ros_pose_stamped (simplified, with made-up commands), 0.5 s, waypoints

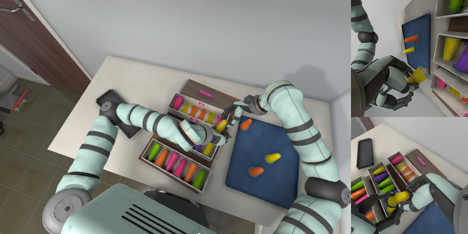R 513 -110 202, -62 37 -69, 78 34 -53, 36, tips 13 15 104, 18 64 105, 3 64 105. L 479 -93 178, 74 -7 -66, 25 95 18, 22, tips 13 -21 104, 18 -56 106, 3 -56 105. Base. Camera 237 -29 760, 39 17 -91, 31 -95 -5
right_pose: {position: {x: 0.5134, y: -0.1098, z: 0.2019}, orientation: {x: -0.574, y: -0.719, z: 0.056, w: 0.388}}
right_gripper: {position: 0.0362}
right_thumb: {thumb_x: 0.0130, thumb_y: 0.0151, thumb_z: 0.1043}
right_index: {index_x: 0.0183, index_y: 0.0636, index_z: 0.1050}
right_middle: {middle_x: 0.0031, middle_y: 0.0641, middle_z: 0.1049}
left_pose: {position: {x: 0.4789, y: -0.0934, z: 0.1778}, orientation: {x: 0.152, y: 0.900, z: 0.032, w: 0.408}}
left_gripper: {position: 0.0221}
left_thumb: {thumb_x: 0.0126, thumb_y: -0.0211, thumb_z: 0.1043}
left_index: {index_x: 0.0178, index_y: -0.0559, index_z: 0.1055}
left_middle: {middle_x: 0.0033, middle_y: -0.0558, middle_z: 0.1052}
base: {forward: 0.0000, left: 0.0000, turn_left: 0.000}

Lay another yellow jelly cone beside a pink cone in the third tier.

right_pose: {position: {x: 0.5757, y: -0.1855, z: 0.1513}, orientation: {x: -0.529, y: -0.835, z: 0.023, w: 0.150}}
right_gripper: {position: 0.0379}
right_thumb: {thumb_x: 0.0131, thumb_y: 0.0144, thumb_z: 0.1044}
right_index: {index_x: 0.0173, index_y: 0.0649, index_z: 0.1050}
right_middle: {middle_x: 0.0031, middle_y: 0.0639, middle_z: 0.1049}
left_pose: {position: {x: 0.5563, y: 0.0106, z: 0.1359}, orientation: {x: 0.091, y: 0.978, z: 0.094, w: 0.163}}
left_gripper: {position: 0.0074}
left_thumb: {thumb_x: 0.0132, thumb_y: -0.0323, thumb_z: 0.1012}
left_index: {index_x: 0.0169, index_y: -0.0479, index_z: 0.1032}
left_middle: {middle_x: 0.0034, middle_y: -0.0521, middle_z: 0.1040}
base: {forward: 0.0001, left: -0.0001, turn_left: 0.000}
